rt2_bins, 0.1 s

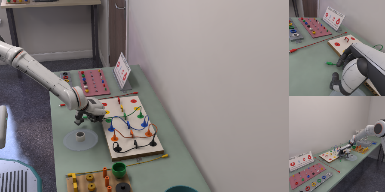R 581 -180 25, -18 28 -94, 85 53 0, 11, tips 25 43 155, 25 90 157, 9 62 105, -14 57 94, -30 56 84. Base. Camera 448 -1514 1002, 26 81 -53, 96 -28 4

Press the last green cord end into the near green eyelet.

0 128 129 128 127 127 128 234 128 128 128 128 128 128 128 128 128 128 128 128 128 128 128 128 128 128
